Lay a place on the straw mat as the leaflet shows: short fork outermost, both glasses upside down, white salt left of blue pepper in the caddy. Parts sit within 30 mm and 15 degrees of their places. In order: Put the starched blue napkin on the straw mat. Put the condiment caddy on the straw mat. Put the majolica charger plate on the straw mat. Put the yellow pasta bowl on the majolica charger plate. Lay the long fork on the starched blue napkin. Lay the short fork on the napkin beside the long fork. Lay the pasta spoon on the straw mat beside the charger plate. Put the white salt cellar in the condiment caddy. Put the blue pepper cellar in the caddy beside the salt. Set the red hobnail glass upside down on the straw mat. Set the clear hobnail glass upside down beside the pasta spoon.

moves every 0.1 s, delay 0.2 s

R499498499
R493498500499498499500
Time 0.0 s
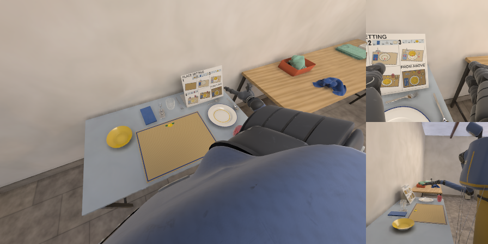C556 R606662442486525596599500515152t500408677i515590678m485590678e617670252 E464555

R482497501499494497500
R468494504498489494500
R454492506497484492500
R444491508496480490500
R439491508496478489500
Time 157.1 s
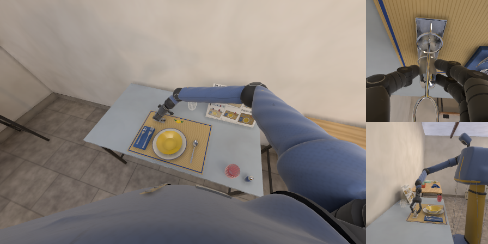C556 R443714411445582518469500405026t500474676i515523678m485523677e585604357 E504555

Rt500497499i500505500m500504500
Rt500492500i500508500m500508500
R499499499i500507500
hold
hold
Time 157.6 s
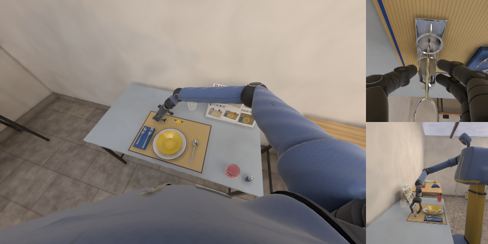C556 R443715411445582518469500405043t500466676i515532678m485532678e585604357 E504555

Ri500501500
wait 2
R499491499e499494503
R499484499499500500500e501490504
R499480500e502488504
R499479499
R499473499
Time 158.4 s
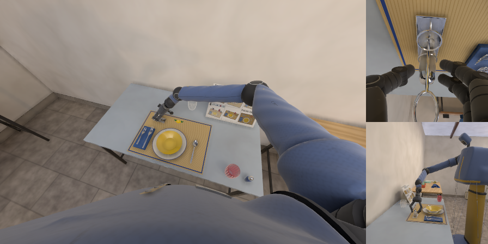C556 R443711411445582517469500405045t500465676i515533678m485533678e586601358 E504555

R500467499
R501461498
R504459496t500496500i500505500m500505500
R512460489500501500500
R522463482500502500500e531480497
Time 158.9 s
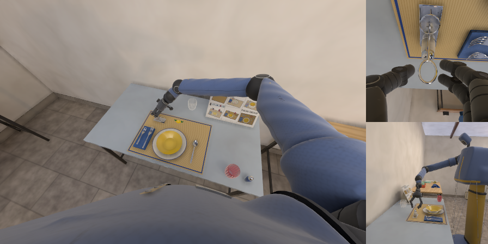C556 R444695411445582518469500405045t500465676i515533678m485533678e590592360 E504555

R535473472500503500500t500498500e542485491
R543481466499503500500t500499500e550490485
R549492461499503500500e553496480
R550496460
R550499460499502500500
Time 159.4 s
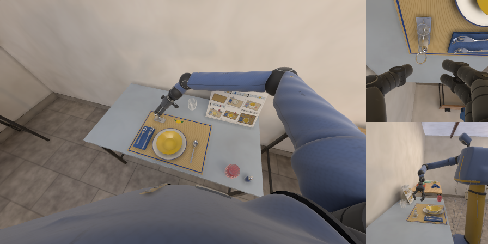C556 R463680397446582521464500407054t500461676i515538678m485538678e613585354 E504555

R550500460
R549501460499501499500e551498469
R549501460500501499500e550497466
R550502461500501500500e550496462
R550502460499501500500e551497458
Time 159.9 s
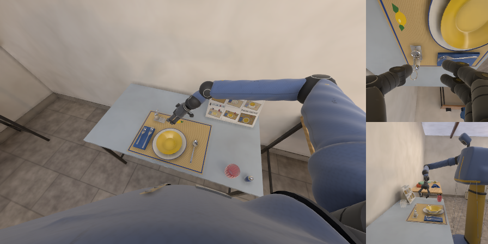C556 R486680379447582522461500408054t500461676i515538678m485538678e639584339 E504555

R550502460499501500500e550498454
R549502461500501500500e547497451
R549503461500501500500
R549502461499501500500
R549502461499501500500
